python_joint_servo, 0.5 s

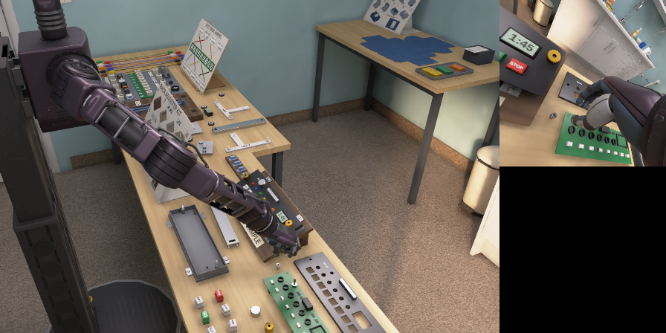R joints 62 62 -110 73 29 -20 83, 492 -420 844, 0 0 -100, 96 -27 -1, 21, tips 13 22 105, 20 56 106, 5 56 105, -8 34 55, -17 33 50. Torso joints 790. Base. Camera 67 -1190 1707, 33 77 -55, 92 -39 0
arm.servo_j([1.081, 1.079, -1.917, 1.280, 0.512, -0.356, 1.441])
arm.gripper.move(0.021)
arm.move_thumb(0.013, 0.022, 0.105)
arm.move_index(0.020, 0.056, 0.106)
arm.move_middle(0.005, 0.056, 0.105)
arm.move_ring(-0.008, 0.034, 0.055)
arm.move_little(-0.017, 0.033, 0.050)
torso.move(0.790)
base.move(0.000, 0.000, 0.000)

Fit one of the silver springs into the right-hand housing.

arm.servo_j([0.975, 1.029, -1.831, 1.251, 0.398, -0.382, 1.529])
arm.move_thumb(0.013, 0.023, 0.105)
arm.move_middle(0.005, 0.056, 0.106)
